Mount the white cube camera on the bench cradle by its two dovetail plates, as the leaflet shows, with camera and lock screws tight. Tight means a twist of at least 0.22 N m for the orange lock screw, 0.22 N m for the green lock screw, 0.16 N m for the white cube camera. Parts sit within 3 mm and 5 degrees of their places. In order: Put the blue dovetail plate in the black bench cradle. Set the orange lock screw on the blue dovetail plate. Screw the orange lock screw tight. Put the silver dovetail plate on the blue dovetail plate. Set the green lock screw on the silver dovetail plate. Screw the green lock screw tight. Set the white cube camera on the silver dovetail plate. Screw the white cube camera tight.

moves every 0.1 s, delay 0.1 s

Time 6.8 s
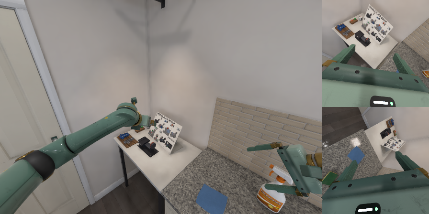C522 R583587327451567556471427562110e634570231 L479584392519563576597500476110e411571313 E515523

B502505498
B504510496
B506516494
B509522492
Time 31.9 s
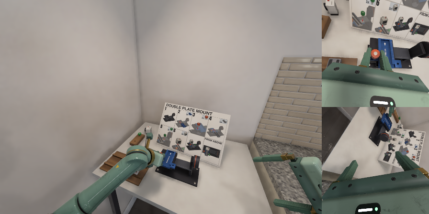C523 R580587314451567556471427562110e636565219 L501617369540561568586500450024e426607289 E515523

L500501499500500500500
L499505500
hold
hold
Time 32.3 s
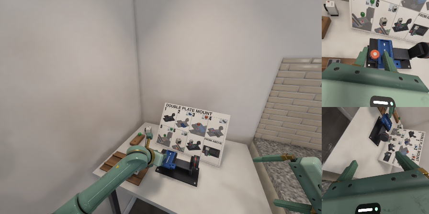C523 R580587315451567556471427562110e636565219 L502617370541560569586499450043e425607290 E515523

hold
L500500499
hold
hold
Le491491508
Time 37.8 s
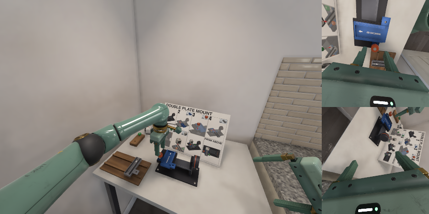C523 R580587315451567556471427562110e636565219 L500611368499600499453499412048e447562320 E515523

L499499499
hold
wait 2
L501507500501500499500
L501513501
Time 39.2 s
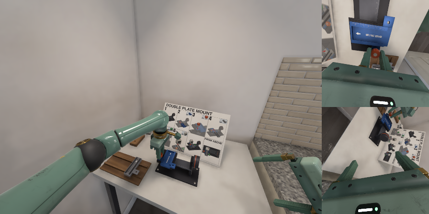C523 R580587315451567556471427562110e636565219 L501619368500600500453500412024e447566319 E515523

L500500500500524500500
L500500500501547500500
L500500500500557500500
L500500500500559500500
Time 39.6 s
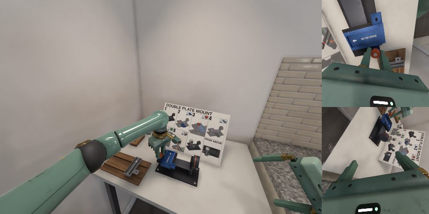C523 R580587315451567556471427562110e636565219 L501619368500600500412500453024e447568319 E515523

L500500500500558500500
L500501500500558501500
L500501500501558500500
L500501500500559500500
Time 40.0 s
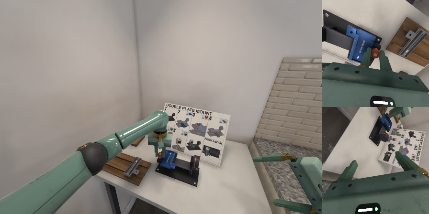C523 R580587315451567556471427562110e636565219 L501619368500600499404501528024e448569318 E515523

L500501500500560501500
L500501500501559501500
L500501500501559501500
L500501499501558501500
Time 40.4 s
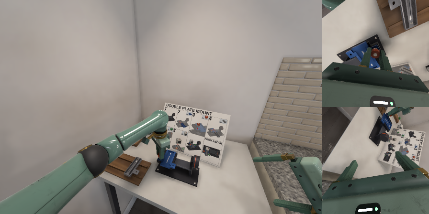C523 R580587315451567556471427562110e636565219 L500619368500600499463501593024e449571318 E515523

L500501499501559501500
L500501499500559501500
L500501499500558501500
L500501499501558500500
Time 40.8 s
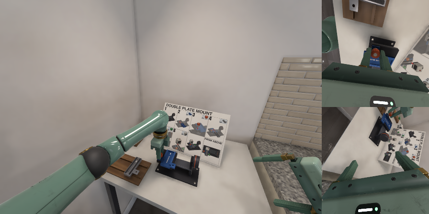C523 R580587315451567556471427562110e636565219 L500619368500600499549501587024e450572317 E515523

L500501499500559500500
L500501499500559501500
L500501499501559501500
L500501499500558501500
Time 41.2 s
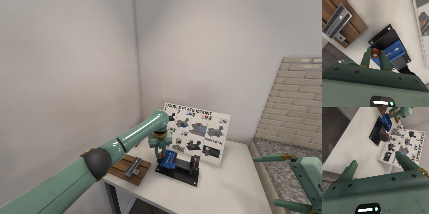C523 R580587315451567556471427562110e636565219 L500619368500600500599500516024e451573317 E515523

L500501499500558501500
L500501499500560501500
L499501499500559501500
L499501499501555501500
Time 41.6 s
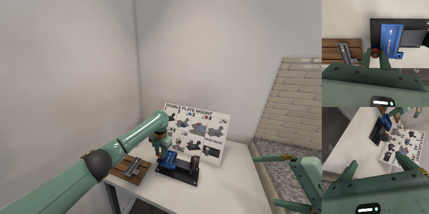C523 R580587315451567556471427562110e636565219 L501619368500600500574500433024e451574316 E515523

L499501499501534501500
L499501499500512501522
hold
L500500499501500500500
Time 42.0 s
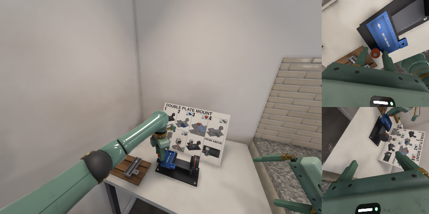C523 R580587315451567556471427562110e636565219 L500619368500600500541500409047e451575316 E515523

hold
L500499500500496500500
L500499500500476500500
L500499500500454500500
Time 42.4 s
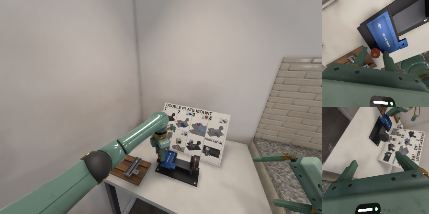C523 R580587315451567556471427562110e636565219 L500619368500600500547500412046e451575316 E515523

L500499500500445499500
L500499499500443499500
L499500499500443500500
L499500500500443500500
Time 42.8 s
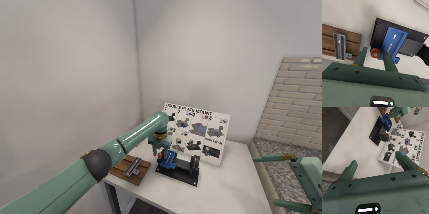C523 R580587315451567556471427562110e636565219 L501619368500600500597500475046e451574316 E515523

L500499500500443500500
L500499499500444500500
L500499499500443500500
L500499500500443500500
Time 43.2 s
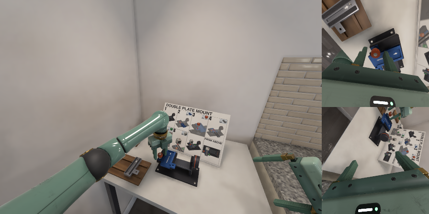C523 R580587315451567556471427562110e636565219 L501619368499600500581501558046e450573316 E515523

L500500500500443499500
L500500499500443499500
L499500499500443500500
L500499499500443500500
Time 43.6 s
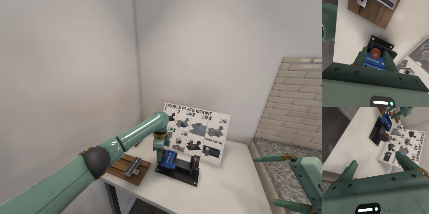C523 R580587315451567556471427562110e636565219 L501619368500600500509500600046e450572317 E515523

L500499500500442499500
L500499500500444499500
L499499500500443499500
L499499500500443499500
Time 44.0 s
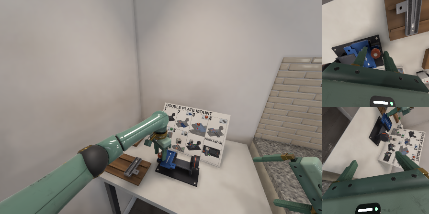C523 R580587315451567556471427562110e636565219 L501619368500600500429500570046e449571317 E515523

L500500499499444500500
L501500499499444500500
L500499500500442499500
L499499500501444499500
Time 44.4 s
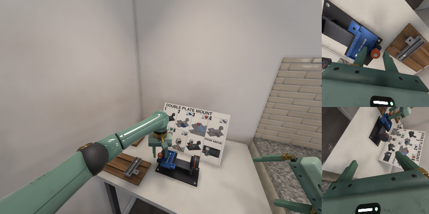C523 R580587315451567556471427562110e636565219 L501620368500600499400500491046e448569318 E515523

L500499499500444499500
L500499499500446499500
L499500500500467500500
L500500500500489500500
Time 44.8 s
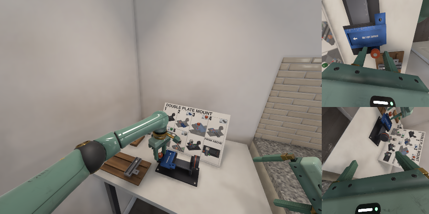C523 R580587315451567556471427562110e636565219 L500619368500600500437500423046e447568319 E515523

hold
hold
L499499499500501500466
hold
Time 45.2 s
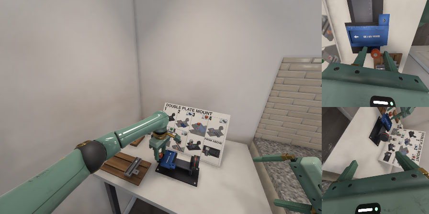C523 R580587315451567556471427562110e636565219 L501619368500600500440500420046e447567319 E515523

hold
hold
L500499500500504500500
L500499500500524500500
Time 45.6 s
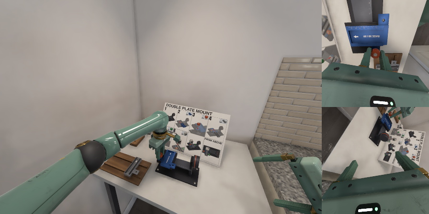C523 R580587315451567556471427562110e636565219 L500619368500600500439500421024e447567319 E515523

L500499499500545500500
L500499499500554501500
L500499499500556501500
L500499499500558501500
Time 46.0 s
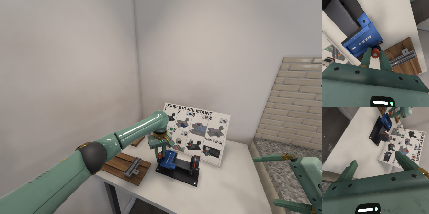C523 R580587314451567556471427562110e636565219 L501619368501600500403501477024e447569318 E515523

L500499499500557501500
L500499499500557501500
L500499499500556501500
L500499499500557501500
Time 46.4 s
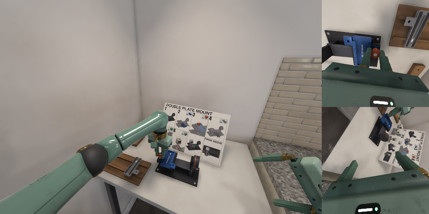C523 R580587315451567556471427562110e636565219 L501619368501600499419501559024e448570318 E515523

L500499499501557501500
L500499499501557501500
L500499499501557501500
L500499499501558501500
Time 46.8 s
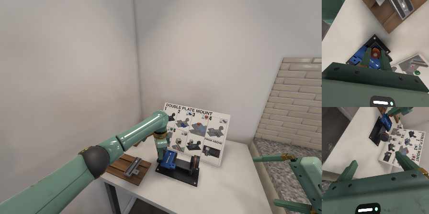C523 R580587314451567556471427562110e636565219 L501619368500600499504501600024e450572317 E515523

L500499499501557501500
L500499499501557501500
L500499499501556500500
L500499499501557500500
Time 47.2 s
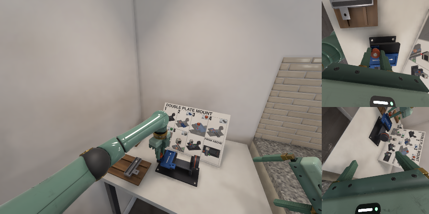C523 R580587314451567556471427562110e636565219 L500619368500600499571501570024e450573317 E515523

L500499499501557500500
L500499499500557500500
L500499499500557501500
L500499499501557500500
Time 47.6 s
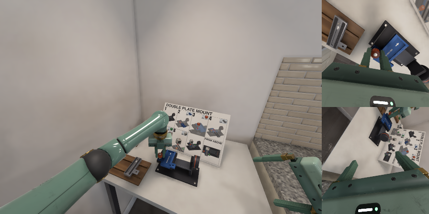C523 R580587315451567556471427562110e636565219 L501619368500600500598500481024e451574316 E515523

L500499499500558500500
L500499499500557501500
L500499499500553501500
L500499499500533501500
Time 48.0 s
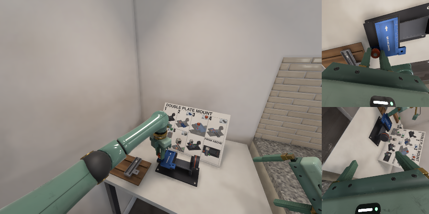C523 R580587315451567556471427562110e636565219 L501619368500600500558500418024e451575316 E515523

L500499499501511500522
hold
L500499499500500501500
hold
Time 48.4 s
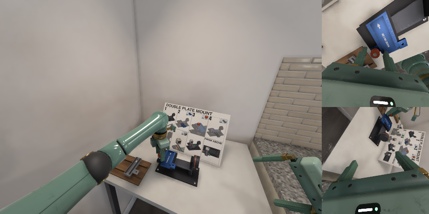C523 R580587315451567556471427562110e636565219 L501619368500600500541500409046e451575316 E515523

L499500500500496500500
L499500500500476500500
L499499500500454500500
L500499499500445500500
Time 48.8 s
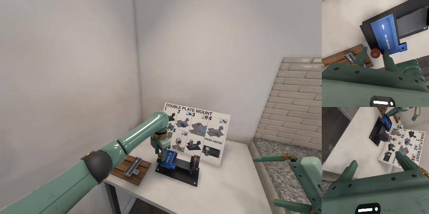C523 R580587315451567556471427562110e636565219 L501620368500600500562500422046e451575316 E515523

L500499499500443500500
L500499500501443500500
L499500500501443499500
L499500499500443499500
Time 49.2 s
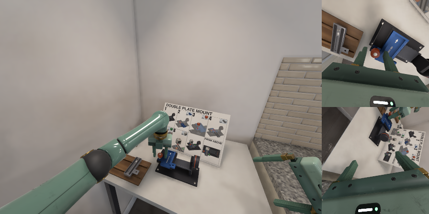C523 R580587315451567556471427562110e636565219 L501619368499600500600501497046e451574316 E515523

L499500499499444500500
L500499500500443500500
L501499500500443500500
L500499500500443499500
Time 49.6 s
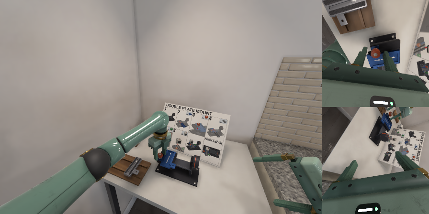C523 R580587315451567556471427562110e636565219 L500619368499600500567501575046e450573316 E515523

L500499499500444499500
L499499499500444500500
L500499499500443500500
L500500500500443499500
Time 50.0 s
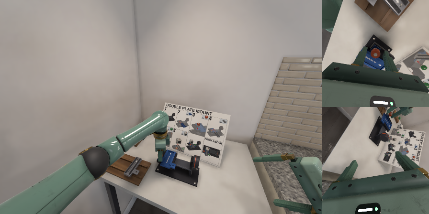C523 R580587315451567556471427562110e636565219 L500619368499600500487500599046e450572317 E515523

L500500500500443499500
L499499500500443500500
L500499500500443499500
L500499499500443499500
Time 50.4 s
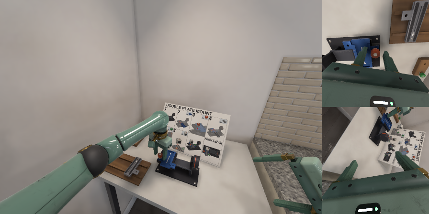C523 R580587315451567556471427562110e636565219 L501619368500600500416500554046e449571317 E515523

L500499499499443499500
L500499500500443499500
L500500500500443500500
L500499499500444499500
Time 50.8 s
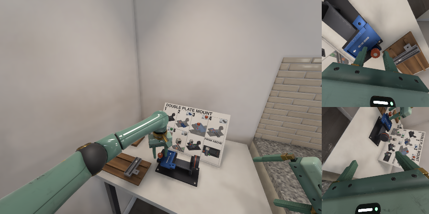C523 R580587315451567556471427562110e636565219 L501619368500600500405500470046e448569318 E515523

L500499499500448499466
L499500500500468500500
L499500500500488500500
hold
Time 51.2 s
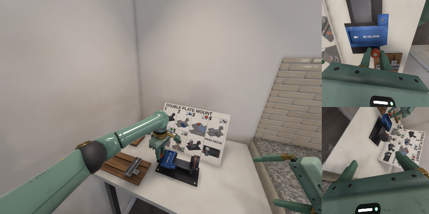C523 R580587315451567556471427562110e636565219 L501619368500600500439500420025e447568319 E515523

L499500500500504500500
L499500500500525500500
L500500500500546500500
L500500500500555501500
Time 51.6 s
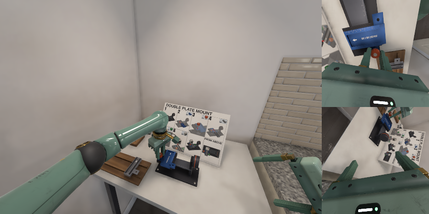C523 R580587315451567556471427562110e636565219 L501619368501600500422501438024e447568318 E515523

L500500500500557501500
L500500500500557501500
L500500500500557501500
L500500500501558501500
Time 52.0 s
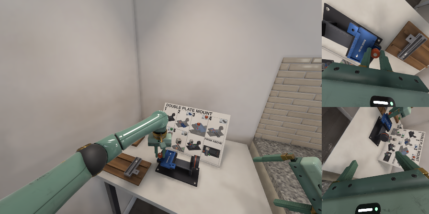C523 R580587315451567556471427562110e636565219 L501619368501600499402501519024e448570318 E515523

L500500500501557501500
L500500500501557501500
L500500500501558501500
L500500500501558501500
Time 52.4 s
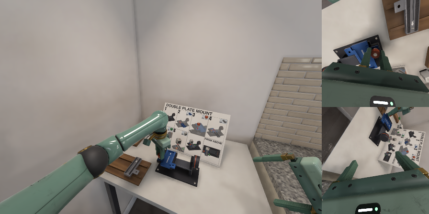C523 R580587315451567556471427562110e636565219 L500619368501600499452501587024e449571317 E515523

L500500499501556501500
L500500499501557501500
L500500499501557501500
L500500499501558501500
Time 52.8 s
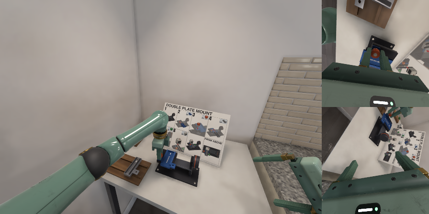C523 R580587315451567556471427562110e636565219 L500619368500600499536501593024e450572317 E515523

L500500499501557500500
L500500499500557500500
L500500499500557500500
L500500499500556500500
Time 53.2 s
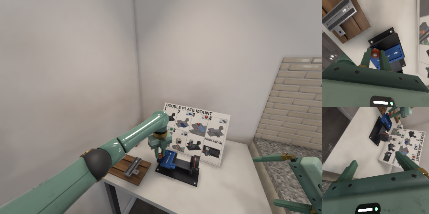C523 R580587315451567556471427562110e636565219 L500619368500600499594501533024e451573316 E515523

L500500499501557501500
L500500498501558501500
L500500498500557501500
L499500498500556501500
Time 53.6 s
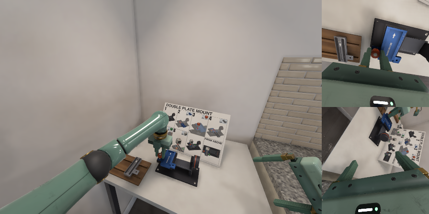C523 R580587314451567556471427562110e636565219 L501619368500600500586500450024e451575316 E515523

L499500499500553501500
L499500499500534501500
hold
hold
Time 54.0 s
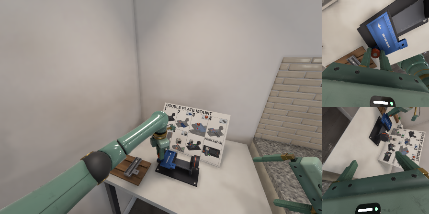C523 R580587315451567556471427562110e636565219 L501620368501600500541500409024e451575316 E515523

hold
L499500499500500501522
hold
hold
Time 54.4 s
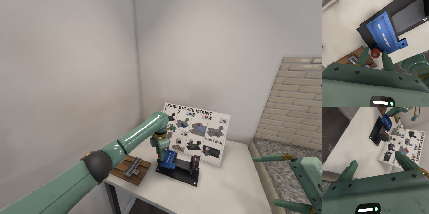C523 R580587315451567556471427562110e636565219 L500620368500600500541500409047e451575316 E515523

hold
L500499500500487500500
L500500500500464500500
L500500499500448500500
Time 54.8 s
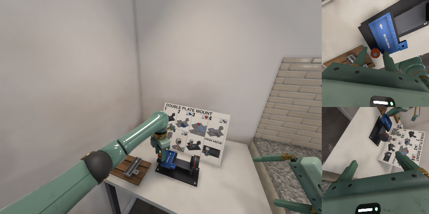C523 R580587315451567556471427562110e636565219 L500620368500600500554500416046e451575316 E515523

L500499499501443500500
L500499500501443500500
L500499500500444499500
L500499499500443499500
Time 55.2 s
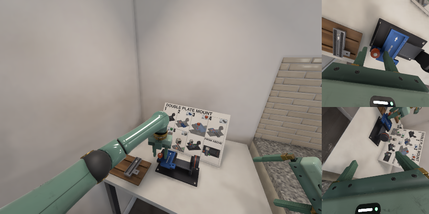C523 R580587315451567556471427562110e636565219 L501620368499600500599501486046e451574316 E515523

L499500499500443500500
L499500500500443500500
L499499500500443499500
L500499499500444499500
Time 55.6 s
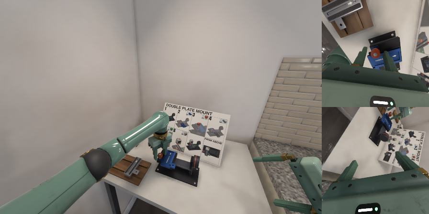C523 R580587315451567556471427562110e636565219 L500620368499600500574501567046e451573316 E515523

L500499499500444500500
L500500500500443500500
L500500500500443499500
L500499499500442499500
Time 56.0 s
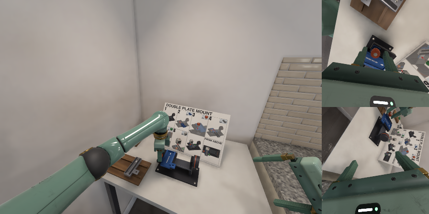C523 R580587315451567556471427562110e636565219 L500620368499600500497500600046e450572317 E515523

L500499499500443499500
L499499500499443499500
L499500500499444499500
L500500500500443500500
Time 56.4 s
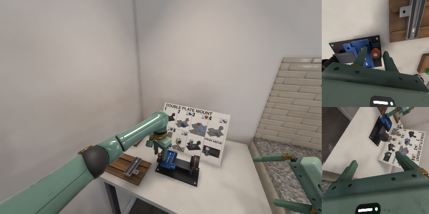C523 R580587315451567556471427562110e636565219 L500620368500600499422501562046e449571317 E515523

L500499499500443500500
L500499499500444499500
L500499500500443499500
L500499500500443500500
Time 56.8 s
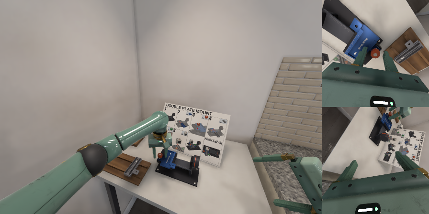C523 R580587315451567556471427562110e636565219 L501620368500600500405500470046e448570318 E515523

L500499500500443500500
L500499499500457499466
L499500499500479499500
L499500500
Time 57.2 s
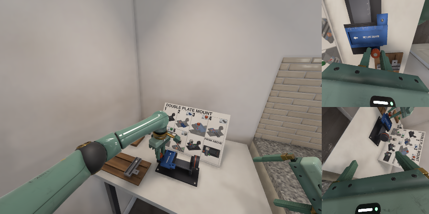C523 R580587315451567556471427562110e636565219 L501620368500600500439500421025e447568318 E515523

hold
L499500500500513500500
L499500500500536500500
L500500500500552500500
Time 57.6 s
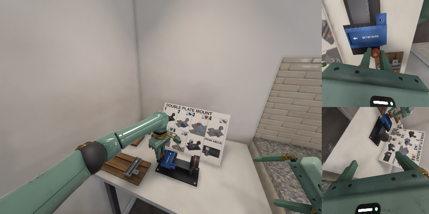C523 R580587315451567556471427562110e636565219 L501620368500600500428500431024e447568318 E515523

L500500500500556501500
L500500500500557501500
L500500500500557501500
L500500500501558501500
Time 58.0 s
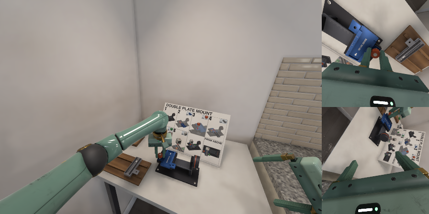C523 R580587315451567556471427562110e636565219 L501620368501600499400501508024e448570318 E515523

L500500500501558501500
L500500500500557501500
L500500500500557501500
L500500500501556501500
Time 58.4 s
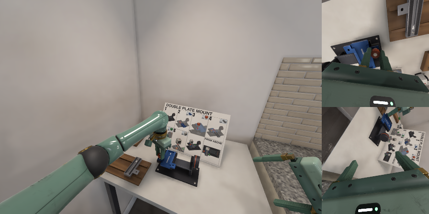C523 R580587315451567556471427562110e636565219 L501620368500600499442501582024e449571317 E515523

L500500499501557501500
L500500499501557501500
L500500499501557501500
L500501499501557500500
